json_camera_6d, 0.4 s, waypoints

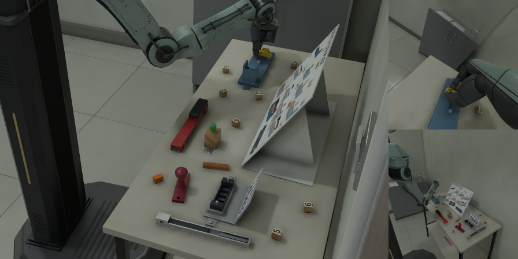R 225 -283 1830, -6 78 63, 41 -56 72, 1, tips 20 42 149, 22 70 150, 8 55 76, -13 51 67. Base. Camera 911, 2 -80 -60
{"arm": {"position": [0.225, -0.283, 1.830], "rotation": [-0.911, -0.297, 0.287, 0.409, -0.556, 0.724], "gripper": 0.001, "thumb": [0.020, 0.042, 0.149], "index": [0.022, 0.070, 0.150], "middle": [0.008, 0.055, 0.076], "ring": [-0.013, 0.051, 0.067]}, "base": [0.000, 0.000, 0.000]}

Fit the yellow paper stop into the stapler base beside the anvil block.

{"arm": {"position": [0.225, -0.280, 1.832], "rotation": [-0.910, -0.300, 0.285, 0.409, -0.552, 0.726], "gripper": 0.000, "thumb": [0.022, 0.053, 0.146], "index": [0.024, 0.060, 0.147], "middle": [0.008, 0.054, 0.076], "ring": [-0.013, 0.051, 0.067]}, "base": [0.000, 0.000, 0.000]}
